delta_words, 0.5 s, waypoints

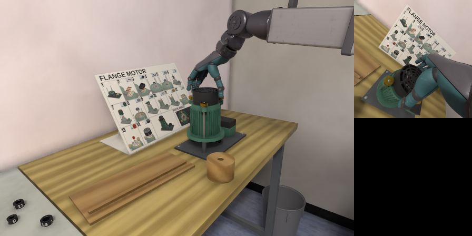R 88 170 744, -1 100 -1, -76 0 65, 93, tips 15 -10 122, 22 113 113, 4 105 123, -13 105 120, -28 101 99. Base. Camera 1194, -1 33 94, 100 4 0

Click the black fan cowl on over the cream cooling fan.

R up 8 near 1 tipaway 1t500500500i500495504m500500500r500500500l500500500 B500500500
